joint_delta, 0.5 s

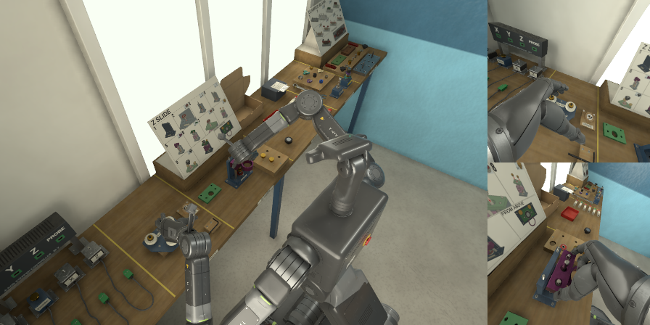R joints 121 9 -122 95 -90 92 -13, 515 -96 143, 32 4 -95, 12 -99 0, 62, tips 16 -4 124, 15 102 125, 7 45 63, -10 43 56, -22 41 51. L joints 12 61 13 137 52 -76 95, 441 303 214, 49 -59 -64, -77 -64 0, 96, tips 15 12 123, 21 -106 124, 4 -106 125, -13 -107 122, -28 -104 102. Torso joints 283. Base. Camera -135 555 1145, 47 -48 -74, -73 -68 -2

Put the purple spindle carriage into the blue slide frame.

R466507520497473521512485t502544497i502455501m500500500r500500500l500500500 L499500501500500500500500 B500500500
